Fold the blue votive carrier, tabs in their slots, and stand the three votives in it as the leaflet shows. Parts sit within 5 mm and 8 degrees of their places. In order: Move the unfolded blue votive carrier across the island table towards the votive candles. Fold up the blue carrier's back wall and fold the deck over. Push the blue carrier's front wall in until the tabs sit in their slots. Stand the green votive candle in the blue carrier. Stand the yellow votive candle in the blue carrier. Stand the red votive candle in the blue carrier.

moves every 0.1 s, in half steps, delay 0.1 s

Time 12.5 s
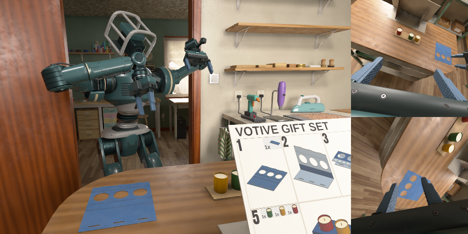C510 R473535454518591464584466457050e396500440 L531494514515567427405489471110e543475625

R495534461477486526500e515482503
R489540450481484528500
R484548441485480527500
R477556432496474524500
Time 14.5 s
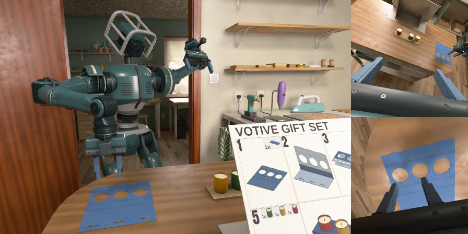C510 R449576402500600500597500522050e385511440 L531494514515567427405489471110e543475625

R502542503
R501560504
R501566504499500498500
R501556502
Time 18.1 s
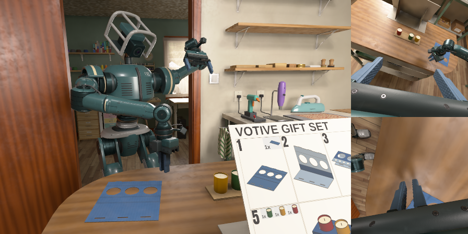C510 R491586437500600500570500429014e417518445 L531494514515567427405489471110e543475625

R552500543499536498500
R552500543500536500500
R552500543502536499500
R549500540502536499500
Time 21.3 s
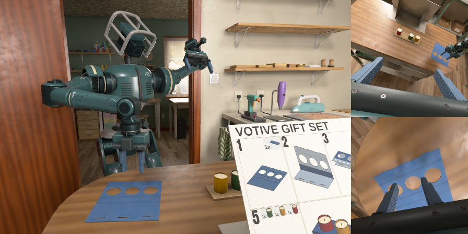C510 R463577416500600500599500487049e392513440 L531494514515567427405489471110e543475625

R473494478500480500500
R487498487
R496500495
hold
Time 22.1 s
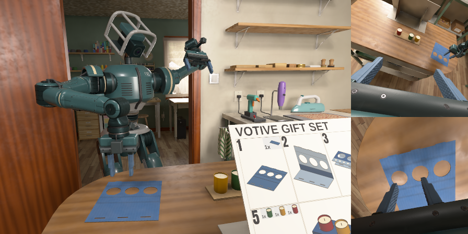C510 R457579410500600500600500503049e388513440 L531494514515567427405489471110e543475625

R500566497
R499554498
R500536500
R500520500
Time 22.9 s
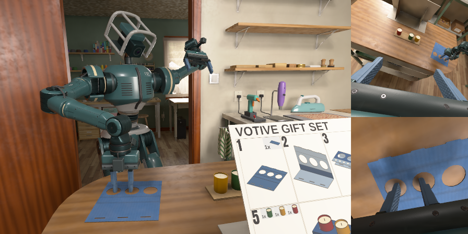C510 R457591410500600500600500503036e391519441 L531494515515567427405489471110e543475625

hold
hold
hold
hold
R500494500501500502496
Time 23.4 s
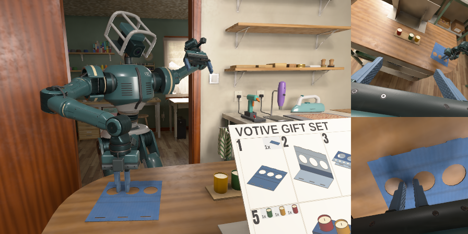C510 R457591410500600500600500503017e391519441 L531494515515567427405489471110e543475625

R504478505501504502500
R521470517500514500500
R537476532499526498500
R548488539500532500500
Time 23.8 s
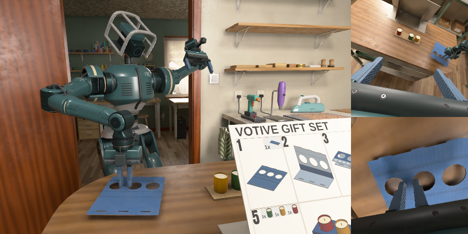C510 R460587412500600500600500495017e391518440 L531494514515567427405489471110e543475625

R551496539500534500500
R551500539500536500500
R550502542500536500500
R550502542500534500500e539496505
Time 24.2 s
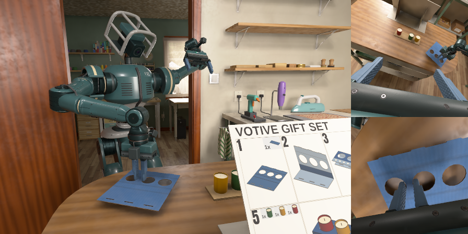C510 R471586421499600500595501469017e399518441 L531494514515567427405489471110e543475625

R550500542500534500500 L501500502500500500460
R549498540499536498500 L508498504496502505460
R550500542500536497500 L516496508493506511460
R550502542502536499500 L529496515489510519460
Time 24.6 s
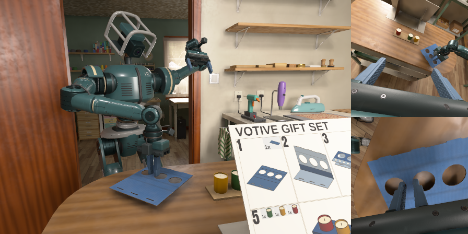C510 R482586430500600500584500445017e408518442 L532494515512566426405486472094e543477625

R550502542500536500500 L539496518486512524460
R552500541500534500500 L543496520482512526460
R552500541500534500500 L543494520482510526463
R549500540500536500500 L545496518481510528500
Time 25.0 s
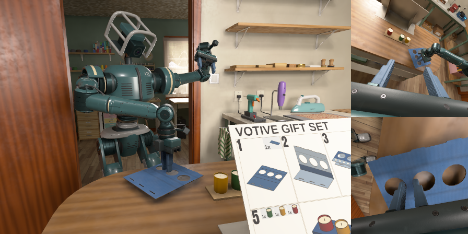C510 R493587439499600500566501425017e418519445 L540493519494558418407466483059e547496628

R549500540499536498500 L545498516478510527500
R550500542499534498500 L544502514478508527500
R550500542500534500500 L541504514478504527500
R549500540500534500500 L539506510478502524500
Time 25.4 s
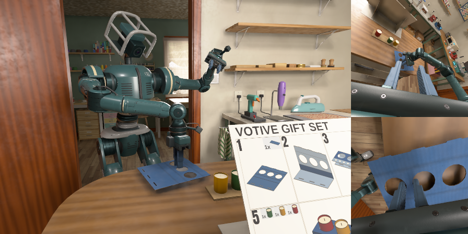C510 R502587447500600500547500412017e428520450 L548492522480543412415448495035e548514629

R544500537500532500500 L538506506479502522500
R535500529500524500500 L529506505482500519500
R525500519500516500500 L519504505488500514500
R513500510499510498500 L510502503495500506500
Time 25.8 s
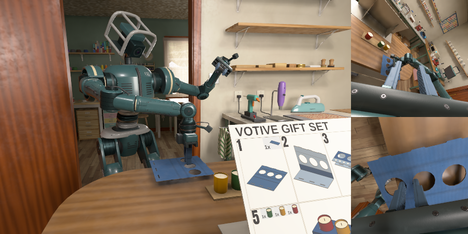C510 R513587456499600500524500403017e438521456 L557494524472523407426433505035e546527627

hold
R498502501500500500500
hold
R500500500
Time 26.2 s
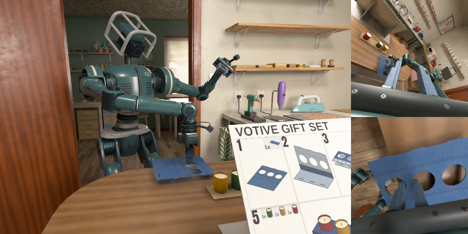C510 R513587456500600500521500402017e439521457 L557494524472522407427432506035e545529627

hold
hold
R500500497
hold
hold
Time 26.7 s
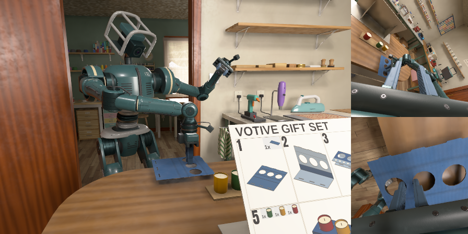C510 R514587456500600500521500402017e439521458 L557494524472522407427432506035e545529627

hold
R500510500 L506506498495498504500
R500520500 L512514496490496510500
R500524500 L518526494484494518500e480546498
R500522500500500500519 L522534493482492522500e473556498
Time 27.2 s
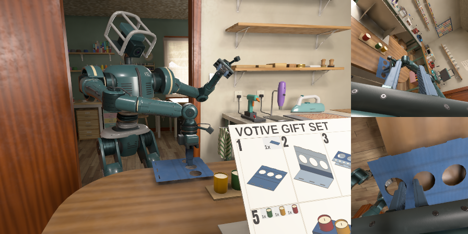C510 R513589456499600500521500402017e439522458 L559495524473518405429430508035e544532626

R500514500 L520544490480490526500e467568490
L516554482481486528500
L510566477482484526500
R498502507 L502574473484484528500
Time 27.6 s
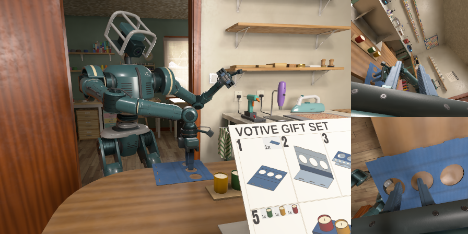C510 R514591455500600499521499402032e440523459 L562503522477501403441421513035e537546625

R498484507 L491582466485482527500
R497466502500500497464 L482586461490482526500
R484456492500504487500 L472588458494482525500
R469462486502508476500 L467586457497484522500
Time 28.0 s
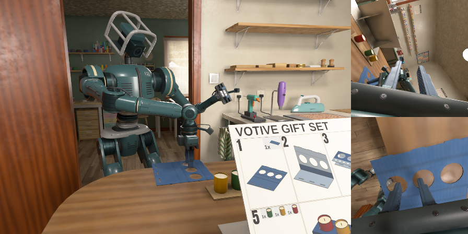C510 R514589456500600500521500402034e439521457 L562519515491486401456412516035e524560623

R456478483501510469500 L458584456499486521500
R455490484501512466500 L453582456500488520500
R455496484501512466500 L447580455502490516500
R454496483503512465500 L444578455505490516500
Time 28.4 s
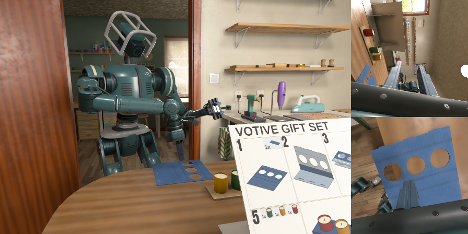C510 R505582453522598499513496401000e418521446 L552540504507483402471405514035e513568621

R452496484503512465500 L442574454505492516500
R454496483501510466500 L440568453504494515500
R458496485501510469500 L444560457504494512500e565470495
R462496487502508473500 L447552465506496511500
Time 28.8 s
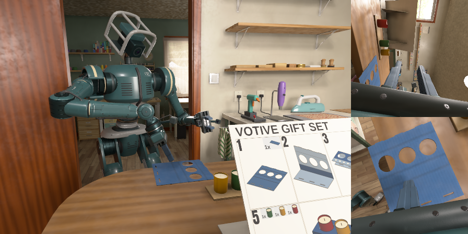C510 R495581449547588498503495400000e395524442 L539556494515487402482402510035e510571619

R465496487500508474500 L448556469507496512500
R458494485499510470500 L438560460507496512500
R452492481501512466500 L429560454507498512500
R454492483501510466500 L430558456509498511500
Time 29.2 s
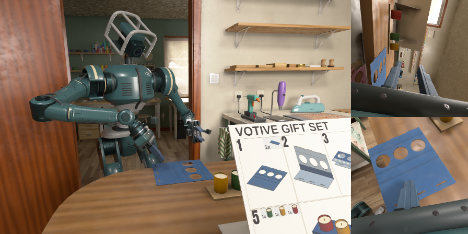C510 R488580447562578495496496400000e376527444 L529566487519492402490401506035e518569614

R458494485502510470500 L436552461509498511500
R469496489500508477500 L451538470505500509500
R479496493501504484500 L467526480502500506500
R490498497 L485512491502500503500
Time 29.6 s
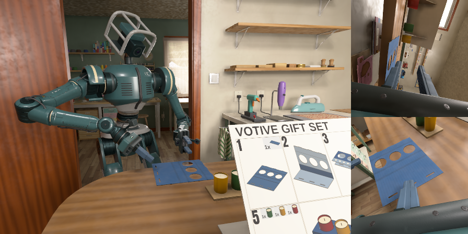C510 R478579443578562490487499401000e360529450 L514577478521499402498400501035e511576605

hold
L501500502
hold
L500500500
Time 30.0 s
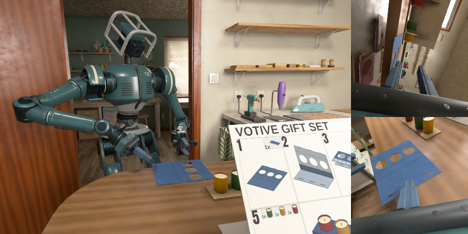C510 R476578443581558489487500401000e358528451 L511580476521500402500400500035e510577604

hold
R500502500
R509510498 L500508500
R520520497 L498522501
R533534497499502498500 L498538501
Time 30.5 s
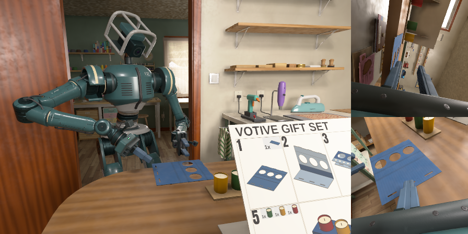C510 R477579443581558489487500401000e359529450 L511580476521500402500400500035e510577604

R540546496 L498548501500502500500
R530546497 L501540489
R513536497 L503524472
R500524500 L505510468
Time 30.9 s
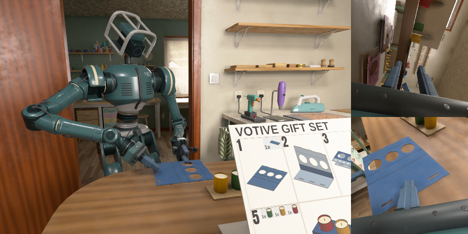C510 R484588442581557488486500401000e366537450 L511589475520500402500400500035e504579603

L503504472
L504502482
hold
hold
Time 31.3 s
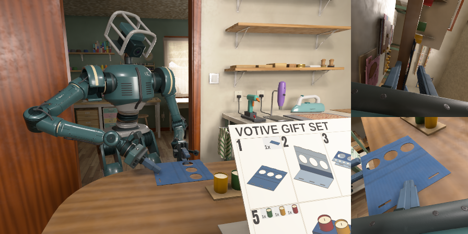C510 R484589442582556488486499401000e367538451 L512590469520500402500400500035e504580597

L502500499500500500466
hold
hold
hold
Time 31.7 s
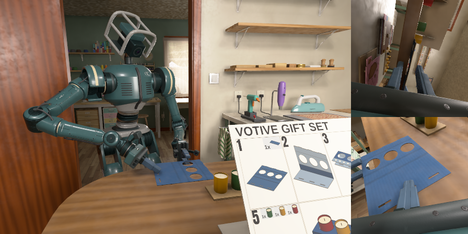C510 R484589442582556488486499401000e367538451 L512590469520500402500400500023e504580597

hold
hold
hold
L500498500501500494500
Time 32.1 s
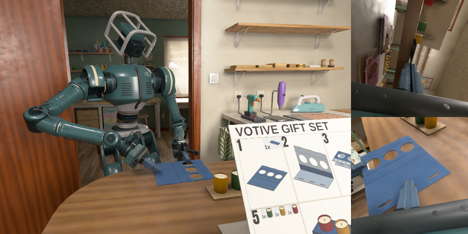C510 R484589442582556488486499401000e367538451 L512590469520500402500400500002e504580597

L500494500503500488500
L499488498504500479500
L497482500506500472500
L496478498507500467500
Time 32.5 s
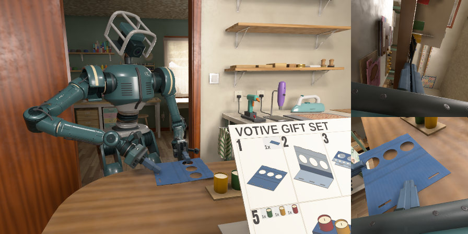C510 R484589442582556488486499401000e367538451 L512589469520500402491400498001e503580597

L493478498507500464500
L493476498507500464500
L492478496507500464500
L489480496507502464500
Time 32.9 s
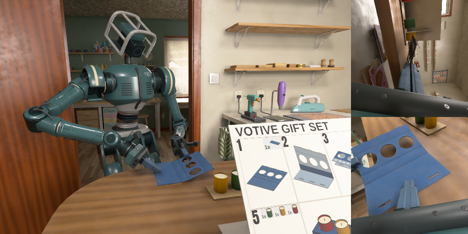C510 R484589442582556488486499401000e367538451 L511585469521500402468405493001e507579597

L488480494507502464500
L486482495507500464500
L484482495507502464500
L482482494507502464500
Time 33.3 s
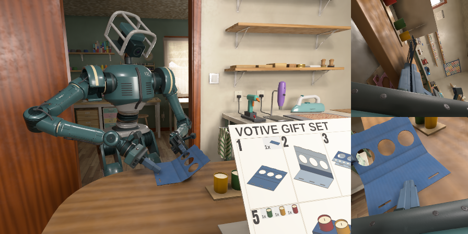C510 R484589442582556488486499401000e367538451 L509580469521500402441420487001e513577596

L482484494509502465500
L481486492507502467500
L479488493507502464500
L479488493507502464500
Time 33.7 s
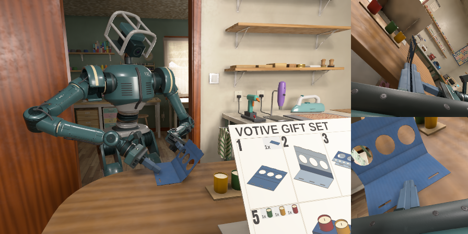C510 R484589442582556488486499401000e367538451 L505576468521500402422440483001e517575593

L478490492507502464500
L477492493506502465500
L477494493506500465500
L475496491509500465500
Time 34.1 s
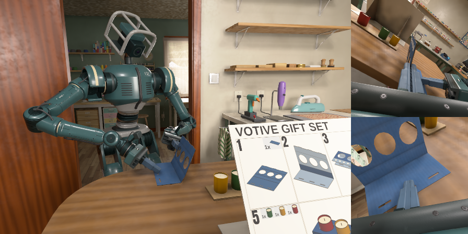C510 R484589442582556488486499401000e367538451 L501573467520500402408464481001e520574590

L475498491509502465500
L475500491507502464500
L475502491507502464500
L475504491509502465500
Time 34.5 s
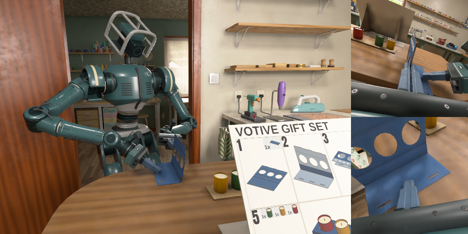C510 R484589442582556488486499401000e367538451 L496572466521500402402492479001e521574586

L477506493509500465500
L478508492507500464500
L478510492507502464500
L479512493509502465500
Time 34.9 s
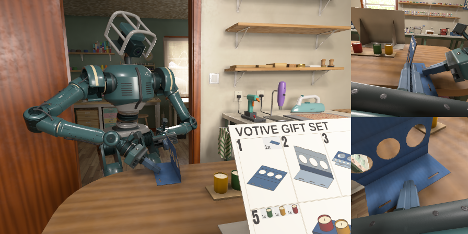C510 R484589442582556488486499401000e367538451 L491572465521500402404520480001e521574582

L479514493509500465500
L482514494509500465500
L488514494509500465500
L498512497507500464500
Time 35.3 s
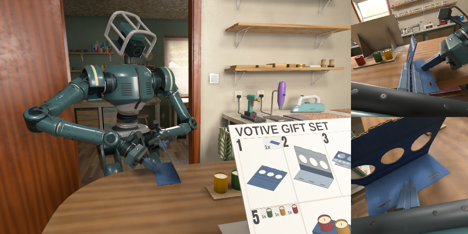C510 R484589442582556488486499401000e367538451 L486573464521500402411542481001e520574578

L504510499507500464500
L514512502507500464500
L520514502509500463500e525486496
Re505496496 L520518502509500463500
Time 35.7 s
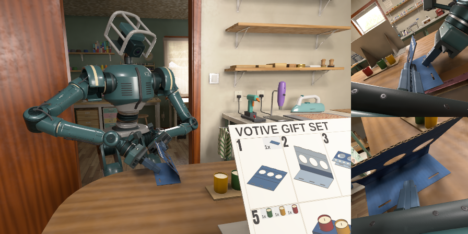C510 R484589442582556488486499401000e367538451 L485575464520499402428568485001e522573576

L518520501509498465500
L514518502506498472500
R497514500 L513514500505498481500
R494502499 L510510500503498488500
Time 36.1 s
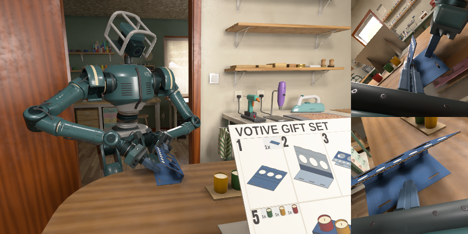C510 R484589442582556488486499401000e367538451 L488578464520499402447584489001e525571576

R486486498 L507506499
R458476492502502503500 L500502497502498493500
R428476485501504502500 L490498497504498489500
R428472483502512503500 L479500496505500481500
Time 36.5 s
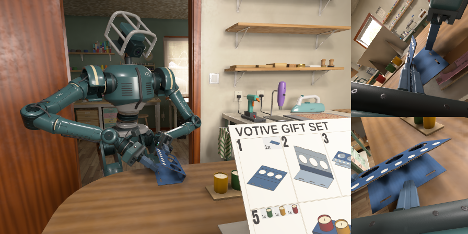C510 R480586441581557488485500401000e363534450 L489579464520499402453588490001e526570575

R451460485508524507500 L469504493506500472500
R474456490510532510500 L472508494507500469500
R491458495509534508500e502494496 L479510496508500468500
R500460497507534509500e517500489 L488510497506500472500
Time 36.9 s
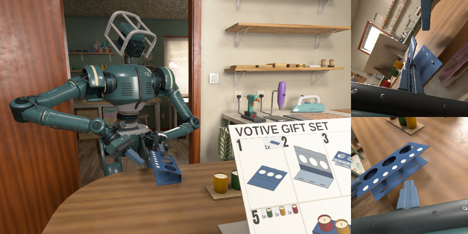C510 R468578438575562478469503405000e353529453 L483579463520500402470595493001e523571572

R503462498507534509540 L493508498504500482500
R506468501510534510540 L494504499503500490500
R510474503510534510540 L497502500
R515480506509532508540
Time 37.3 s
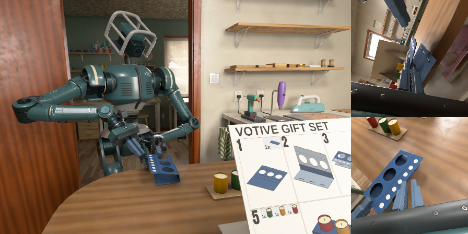C510 R468571437565568466449506414008e359530451 L481581463520500402484599496001e522571570

R519486511507532509540
R523492513509534511540
R527496515510534510540
R529500518509534508540
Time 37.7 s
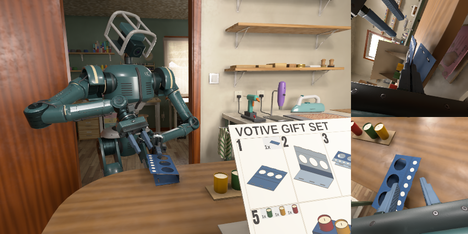C510 R472567439550574456429507430044e373534447 L481581463520500402485599497001e522571570

R530504519507534509540
R532506521509534511533e591510500
R533506523510534510500e588496500
R530506522509532508500e582486502
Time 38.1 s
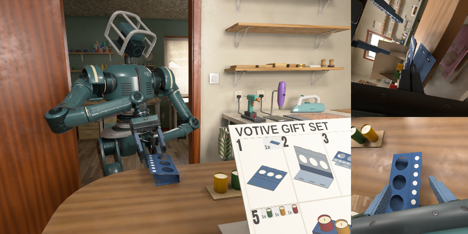C510 R479567444530581450411505454085e393538446 L481581463520500402485599497001e522571570

R529506521509530508500e576482504
R524504517506524508500e562482505
R518502514505518506500e544484504
hold
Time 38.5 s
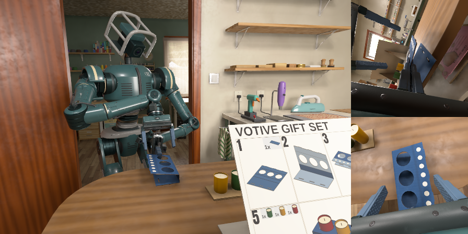C510 R485568448515586450404502474100e409535447 L481581463520500402485599497001e522571570

hold
R500502500500500500500
hold
R501502502500500500493
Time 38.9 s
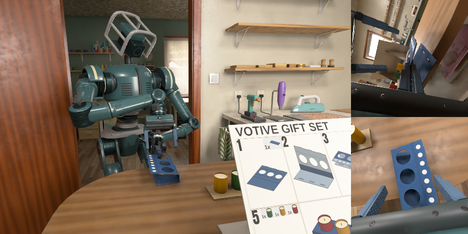C510 R486568449510587451402500479100e412534447 L481581463520500402485599497001e522571570

R503514500e499496498
R504532499e496490495
R506546498500498500500e497484492
R504552499e496492495
